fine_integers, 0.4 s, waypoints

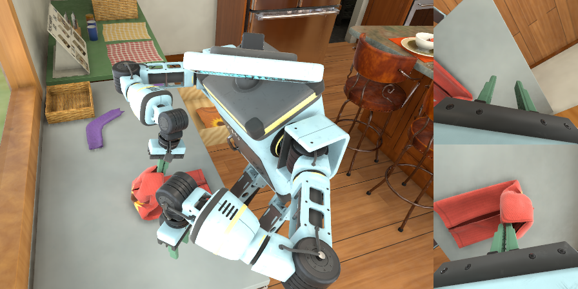R 380 -59 936, 22 -5 -97, 96 -16 23, 4. L 454 264 990, 0 0 -100, 82 58 0, 40. Base. Camera 628 698 1741, -39 -65 -65, -88 48 5
38010,-5869,93633,22543,19076,2065,408,45410,26394,98974,-14420,-27874,4,4050,0,0,0

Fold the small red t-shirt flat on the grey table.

33948,-5259,91995,22217,18782,2562,0,45410,26404,98953,-14418,-27872,2,4050,4,-12,4
